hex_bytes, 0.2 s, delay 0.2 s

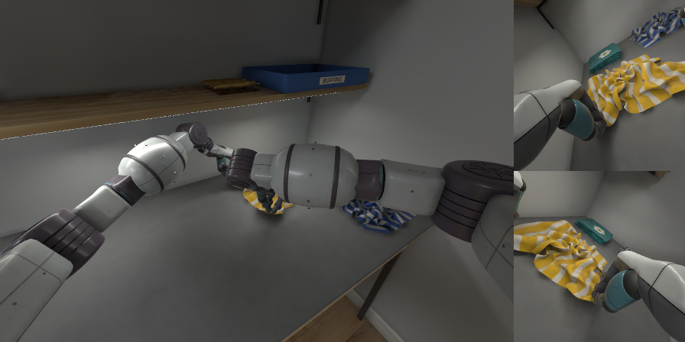R 47 477 541, 4 100 4, 73 -6 68, 0, tips 20 50 153, 31 58 153, 4 59 154. L -121 477 735, 3 100 3, -75 4 -66, 0, tips 18 -51 153, 30 -58 153, 3 -60 154. Base. Head 6 32. Camera 1343, 0 52 85, 100 0 0

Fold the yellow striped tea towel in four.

7617A07CE7CF81A73BFFF8008008008008008008008008008469497C48397F77BEFFF800800800800800800800800800800800800800800
